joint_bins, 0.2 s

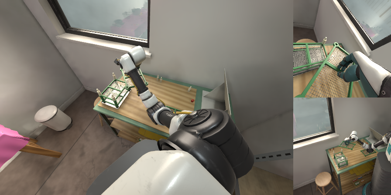R joints 33 14 104 1 -101 19, 540 -338 255, 0 1 -100, 93 -37 -1, 6, tips 15 36 125, 24 56 126, 6 57 125, -10 42 57, -22 42 52. Torso joints 409. Base. Head -40 52. Camera 57 -53 705, 47 -40 -79, -64 -77 1

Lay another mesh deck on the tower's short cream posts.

127 129 129 129 128 129 0 128 128 128 128 128 128 128 128 128 128 128 128 128 128 128 128 152 134 138 128 128
